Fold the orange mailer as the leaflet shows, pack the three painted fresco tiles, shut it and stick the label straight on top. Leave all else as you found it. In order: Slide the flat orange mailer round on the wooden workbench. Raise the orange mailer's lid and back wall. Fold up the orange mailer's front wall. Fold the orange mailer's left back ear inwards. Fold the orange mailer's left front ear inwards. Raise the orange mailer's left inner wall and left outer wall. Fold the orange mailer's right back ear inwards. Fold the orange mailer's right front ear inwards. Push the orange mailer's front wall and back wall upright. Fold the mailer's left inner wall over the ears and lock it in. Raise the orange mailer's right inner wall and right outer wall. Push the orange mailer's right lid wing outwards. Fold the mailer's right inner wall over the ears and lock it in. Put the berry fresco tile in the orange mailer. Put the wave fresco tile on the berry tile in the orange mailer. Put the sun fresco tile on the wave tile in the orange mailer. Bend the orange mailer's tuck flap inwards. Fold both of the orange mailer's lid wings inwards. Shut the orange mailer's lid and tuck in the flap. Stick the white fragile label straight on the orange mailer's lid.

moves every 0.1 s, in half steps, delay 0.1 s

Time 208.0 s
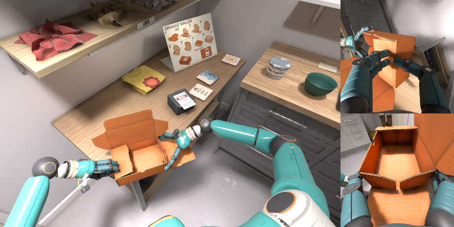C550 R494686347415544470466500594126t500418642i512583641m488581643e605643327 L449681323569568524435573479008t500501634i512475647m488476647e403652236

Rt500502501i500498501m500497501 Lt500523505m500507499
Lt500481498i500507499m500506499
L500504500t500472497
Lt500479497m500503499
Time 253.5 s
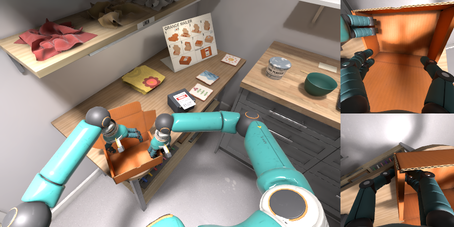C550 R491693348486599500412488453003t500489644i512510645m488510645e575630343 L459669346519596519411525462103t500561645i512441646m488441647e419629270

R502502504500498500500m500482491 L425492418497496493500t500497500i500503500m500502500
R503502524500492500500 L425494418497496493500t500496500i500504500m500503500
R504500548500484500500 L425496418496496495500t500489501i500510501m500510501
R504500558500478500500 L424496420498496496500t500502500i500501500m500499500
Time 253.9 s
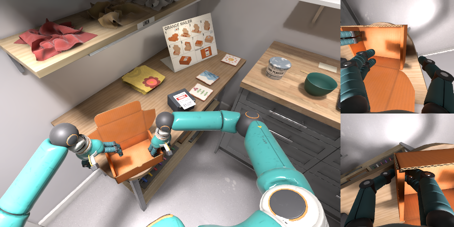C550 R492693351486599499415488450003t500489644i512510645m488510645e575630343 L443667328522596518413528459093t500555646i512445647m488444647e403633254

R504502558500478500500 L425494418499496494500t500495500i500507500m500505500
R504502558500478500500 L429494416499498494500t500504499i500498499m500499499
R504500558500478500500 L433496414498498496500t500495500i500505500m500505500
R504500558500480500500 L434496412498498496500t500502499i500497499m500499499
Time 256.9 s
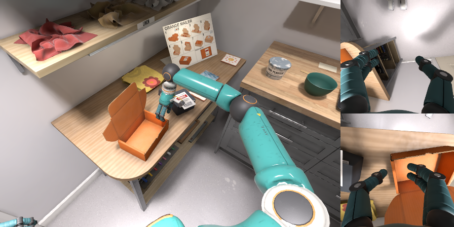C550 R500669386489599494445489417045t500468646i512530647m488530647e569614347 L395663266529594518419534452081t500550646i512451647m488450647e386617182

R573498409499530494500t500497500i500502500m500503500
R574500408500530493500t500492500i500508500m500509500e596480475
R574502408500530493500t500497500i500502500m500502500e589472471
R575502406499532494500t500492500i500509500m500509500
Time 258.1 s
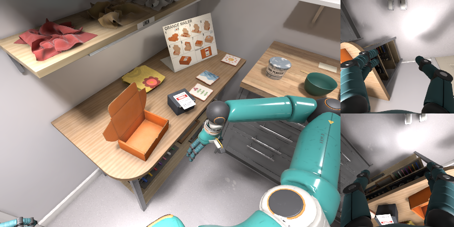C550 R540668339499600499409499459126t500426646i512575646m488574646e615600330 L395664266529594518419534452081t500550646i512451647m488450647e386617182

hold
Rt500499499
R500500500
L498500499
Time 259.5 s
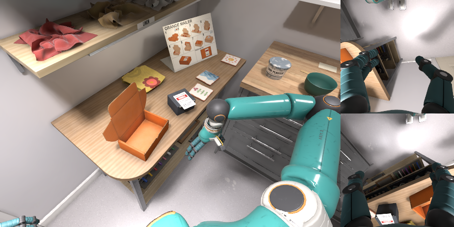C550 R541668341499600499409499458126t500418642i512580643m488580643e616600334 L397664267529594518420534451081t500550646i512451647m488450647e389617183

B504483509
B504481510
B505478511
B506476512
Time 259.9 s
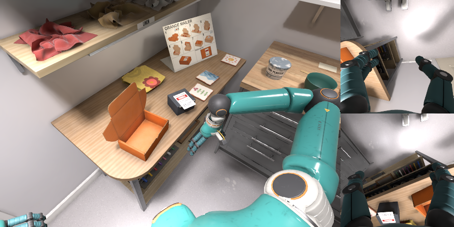C550 R543668347499600499410499456126t500418642i512580643m488580643e619601342 L401664269528594519421534449081t500550646i512451647m488450647e396617185

B506475513
L499500502 B507473514
B507471515
B507469516
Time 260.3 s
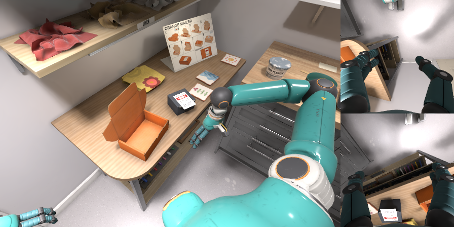C550 R547668356499600499412499452126t500418642i512580643m488580643e622601353 L407664272527594520423534446081t500550646i512451647m488450647e405617188

B508468516
B509466517
B509465518
B509464519
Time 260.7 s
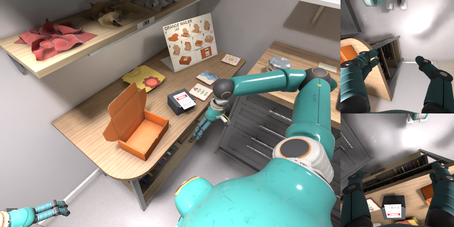C550 R551668367499600499415499448126t500418642i512580643m488580643e626601369 L416663277526594522426534442081t500550646i512451647m488450647e418617192

B509463519
B509462519
B509462520
B510461520
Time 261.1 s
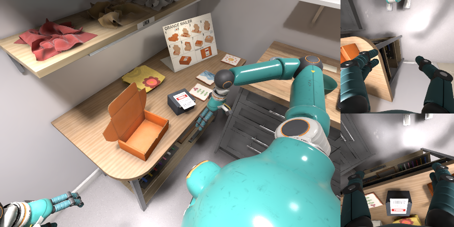C550 R554668379499600499417499444126t500418642i512580643m488580643e629601386 L424663282525594523429534439081t500550646i512451647m488450647e432617198

B510461520
B510460520
B510460521
B510460521
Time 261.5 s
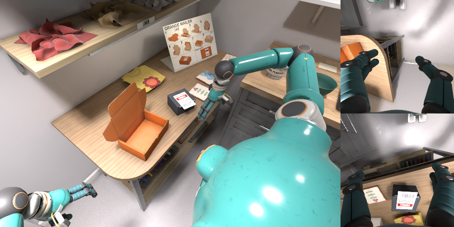C550 R557668395499600499421499438126t500418642i512580643m488580643e632601406 L434664289524594524433534434081t500550646i512451647m488450647e446617205

B510461520
B510461520
B509462520
B509462520
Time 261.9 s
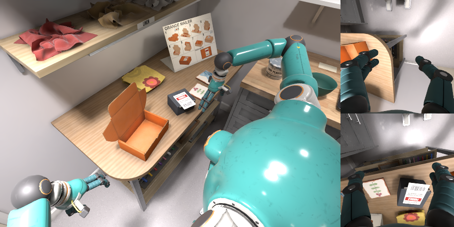C550 R559668410499600499425499433126t500418642i512580643m488580643e633601425 L443663297522594526438534430081t500550646i512451647m488450647e460617214

B509463519
B509464518
B509465518
B508467517
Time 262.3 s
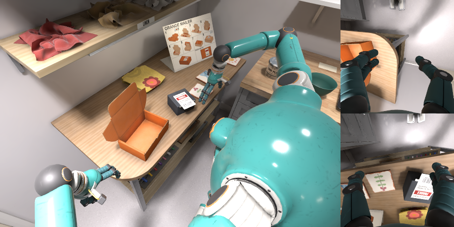C550 R561668424500600499430499429126t500418642i512580643m488580643e633601443 L451663304520594527442534426081t500550646i512451647m488450647e473617222

B508468517
B508470516
B507471515
B506473514
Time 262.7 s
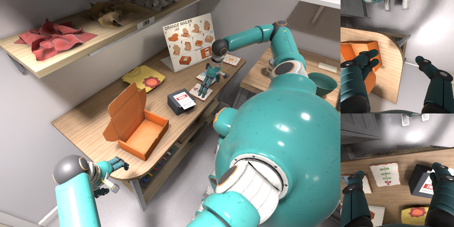C550 R561668436500600499433499425126t500418642i512580643m488580643e632600459 L458663310519594528446534423081t500550646i512451647m488450647e484617230

B506474513
B506476512
B505479511
B505481510
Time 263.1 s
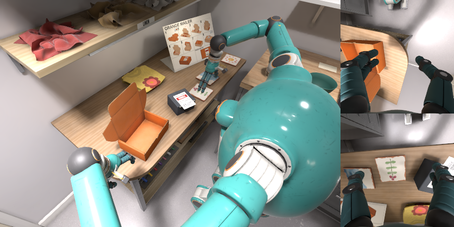C550 R561668446500600499436499423126t500418642i512580643m488580643e631600472 L463663316518594529449534421081t500550646i512451647m488450647e492617237

B504483509
B503485507
B503488506
B503490505
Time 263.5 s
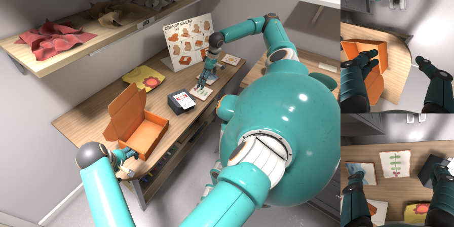C550 R560668452500600499438499421126t500418642i512580643m488580643e630600480 L465663320517594529451534420081t500550646i512451647m488450647e498617241

B502492504
B501495503
B500497502
hold
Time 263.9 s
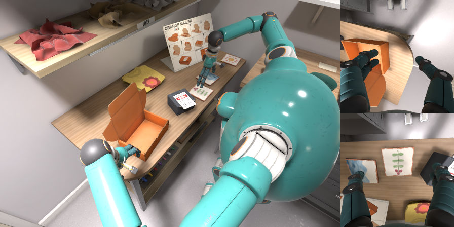C550 R560668455500600499440499420126t500418642i512580643m488580643e629601484 L467663322517594529452534419081t500550646i512451647m488450647e500617244

hold
hold
R489536502
R479572505
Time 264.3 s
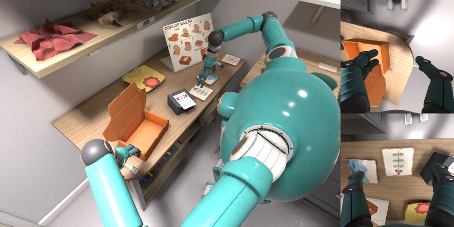C550 R560668455500600499440499420126t500418642i512580643m488580643e630600484 L467663322517594530452534419081t500550646i512451647m488450647e500617244

R477586506
R479582505502500501500
R487578501
R494570501
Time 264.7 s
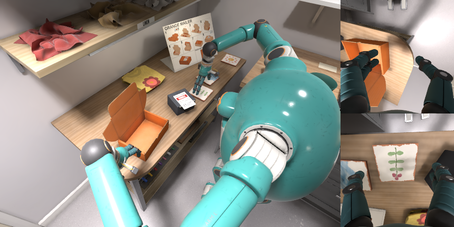C550 R556683456500600498440499420126t500418642i512580643m488580643e624612485 L467664322517594530452534419081t500550646i512451647m488450647e500617244

R499550502
R500528500
R500516500
R500516500
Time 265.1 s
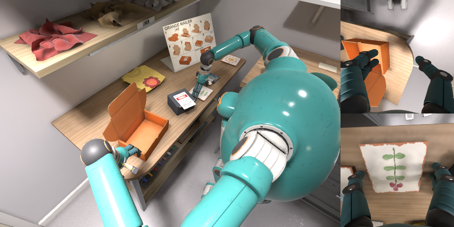C550 R554696457499600499440499420126t500418642i512580643m488580643e622618484 L467663322517594530452534419081t500550646i512451647m488450647e500617244

hold
R503510499501502498500
hold
Ri500498501
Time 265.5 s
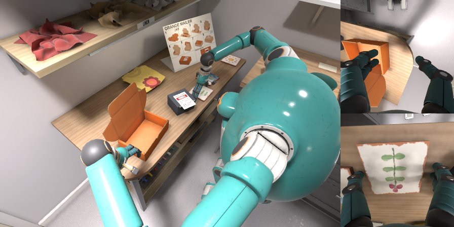C550 R554697456499600499439499421126t500418641i512581643m488581643e623619484 L468664322517594530452534419081t500550646i512451647m488450647e501617244

R502508501t500507504i500494503m500495503
R502502501t500514504i500487504m500488504
R505496503t500513504i500487504m500487504
R506498506501500498500
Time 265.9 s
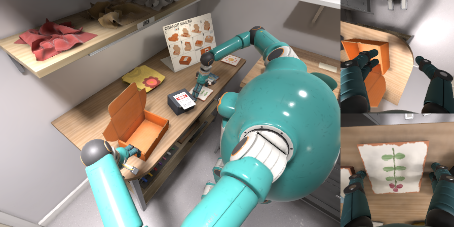C550 R554696457499600499439499421126t500423643i512576644m488576644e623619484 L467664322517594530452534419081t500550646i512451647m488450647e500617244

R504502505t500504502i500490502m500489502
R504502505t500502501i500485501m500485501
Rt500504501i500485501m500486501
Rt500510500i500493501m500494501
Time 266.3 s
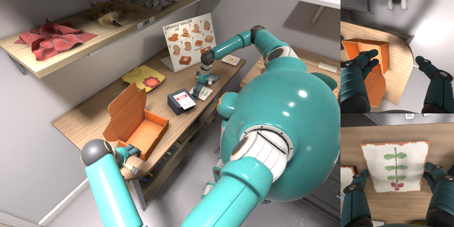C550 R555696457499600499439499420121t500429645i512567646m488566646e623618485 L467663322517594530452534419081t500550646i512451647m488450647e500617244

Rt500508502m500496502
Rt500513505i500487503m500488503
Rt500522505i500477503m500477503
R502498501t500525505i500475503m500475503
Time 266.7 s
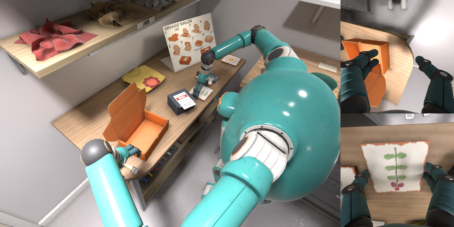C550 R555696458499600499439499421116t500431646i512564646m488565646e624617485 L467663322517594530452534419081t500550646i512451647m488450647e500617244

R503490502t500527503i500475502m500475502
R502484501t500528503
R498472499m500477501
R496438495
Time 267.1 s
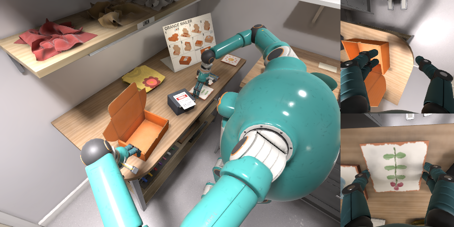C550 R555693458500600499439499421114t500431646i512562647m488562647e624616485 L467663322517594530452534419081t500550646i512451647m488450647e500617244

R491404492
R478398478
R462414463498498499500e453478502
R441448444498496499500e421506500
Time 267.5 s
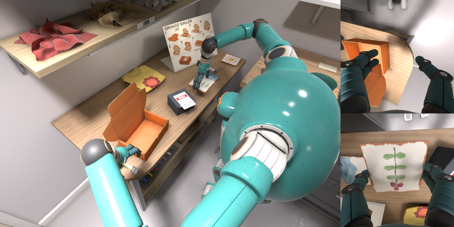C550 R552675454499600500439500420114t500431646i512562647m488562647e622609485 L468663322517594530452534419081t500550646i512451647m488450647e500617244

R426478431500496500500e396530493
R420498422500496500500e386538484
R417500423500496500500e385532474
R420502422499494502500e389526464
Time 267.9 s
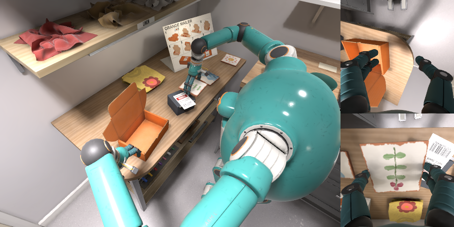C550 R536670439500600500442500418114t500431646i512562647m488562647e601614484 L467663322517594530452534419081t500550646i512451647m488450647e500617244

R420504422499494502500e396522457
R419502424500496500500e399516449
R420500422500496500500e404510443
R421504420499494502500e410508437
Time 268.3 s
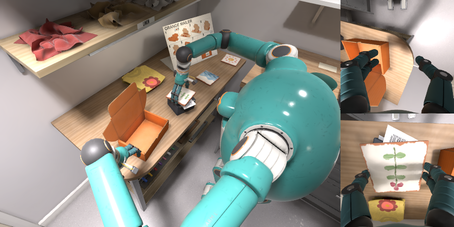C550 R521670424500600500445500416114t500431646i512562647m488562647e578618474 L467663322517594530452534419081t500550646i512451647m488450647e500617244

R421502420
R423502422499496502500
R423502422
R424502420500496500500
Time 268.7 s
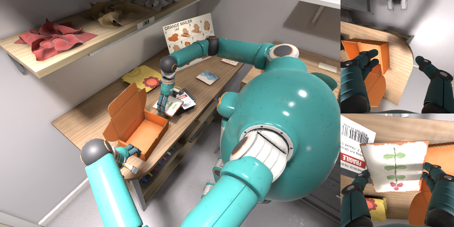C550 R502672405500600500448500414114t500431646i512562647m488562647e559620459 L467663322517594529452534419081t500550646i512451647m488450647e500617244

R424502420
R424502420499498502500
R424502420499498502500
R425502421499496502500
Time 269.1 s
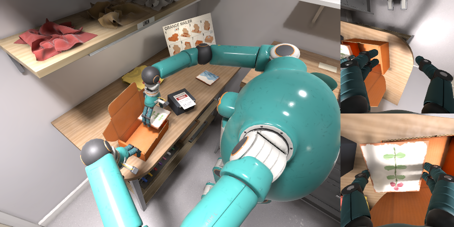C550 R485672387500600500450500413114t500431646i512562647m488562647e544618438 L467663322517594529452534419081t500550646i512451647m488450647e500617244

R429502426
R455500453
hold
R497498501
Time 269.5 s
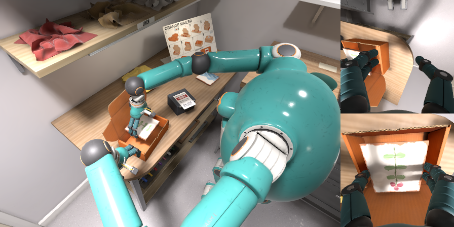C550 R473673374500600500451500413114t500431646i512562646m488562647e537615415 L467664322517594530452534419081t500550646i512451647m488450647e500617244

hold
hold
hold
hold
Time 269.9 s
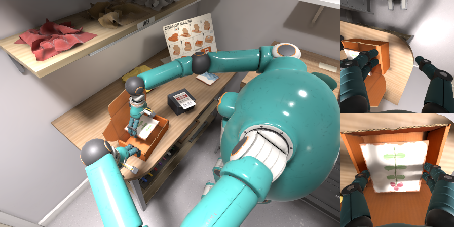C550 R473673374500600499451499413114t500431646i512562646m488562647e537615415 L467663322517594530452534419081t500550646i512451647m488450647e500617244

R504522501
R508548498500498500500
R507560497
R501556498
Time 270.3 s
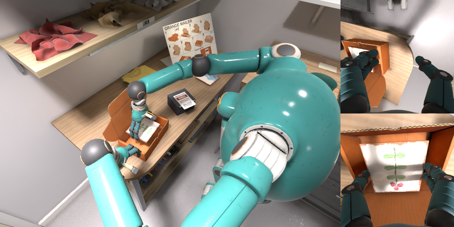C550 R474680374500600499452499412114t500431646i512562647m488562647e538618415 L467664322517594530452534419081t500550646i512451647m488450647e501617244

R500556500
R500554500e503520485
R502538501e501512491
R500520500e500506493
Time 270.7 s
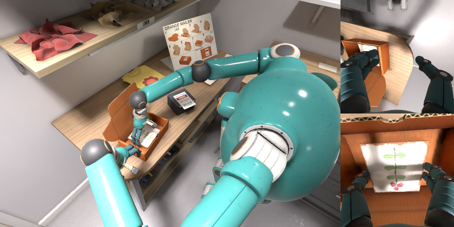C550 R474692374500600499452499412114t500431646i512562647m488562647e539624412 L467663322517594530452534419081t500550646i512451647m488450647e501617244

R500514500e499506494
R500510500e501506496
R502506501e498504499
R502508501t500522504i500483502m500483502e500504500
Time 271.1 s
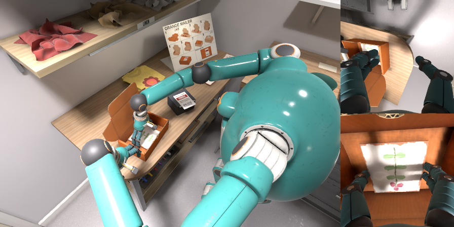C550 R474694374499600499452499412114t500430646i512562647m488562647e539626411 L468663322517594530452534419081t500550646i512451647m488450647e501617244

Rt500507502i500494501m500494501e498504499
Rt500499500i500501500m500501500
R502506501501500498500t500498500i500502500m500502500
Rt500497500i500503500m500503500
Rt500497500i500504500m500504500
R500506500t500491497i500513499m500514499
Ri500511499m500515498
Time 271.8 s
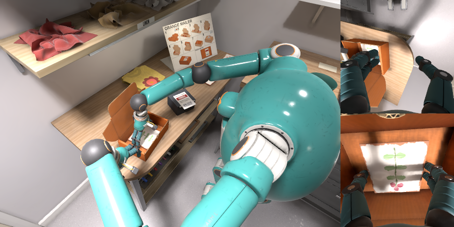C550 R474694374499600499452499412121t500427645i512565646m488564646e539626411 L468664322517594530452534419081t500550646i512451647m488450647e501617244

Rt500494497m500512498
Rm500506498
Rt500500499
Rt500503501m500497501
